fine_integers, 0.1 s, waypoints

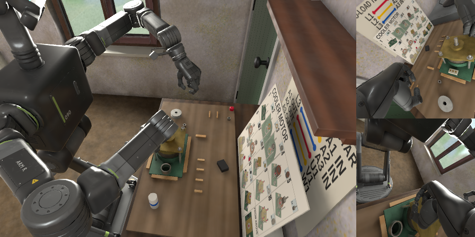R 361 -43 103, 9 7 -99, -66 75 -1, 2, tips 18 34 106, 18 58 108, 7 44 64, -9 41 57, -21 40 52. L 455 206 164, 0 0 -100, -82 57 0, 9, tips 17 -30 106, 18 -64 108, 6 -43 74, -10 -40 66, -22 -39 60. Base. Camera 546 -529 744, -13 70 -70, 99 15 -3
36134,-4304,10340,-10793,28364,476,161,1802,3446,10630,1838,5833,10823,657,4383,6372,-948,4063,5710,-2122,4040,5200,45466,20635,16412,14545,-27825,13,892,1737,-2980,10614,1797,-6427,10783,643,-4318,7444,-983,-4015,6598,-2153,-3886,5981,0,0,0

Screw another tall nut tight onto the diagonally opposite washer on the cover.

36236,-4289,10174,-2347,30120,25,0,2123,5882,8968,2433,3367,8866,656,4478,6312,-1001,4126,5630,-2102,4087,5169,45515,20657,16467,14499,-27846,63,917,1731,-2973,10615,1794,-6483,10852,642,-4328,7377,-987,-4010,6597,-2074,-3868,5941,30,13,2
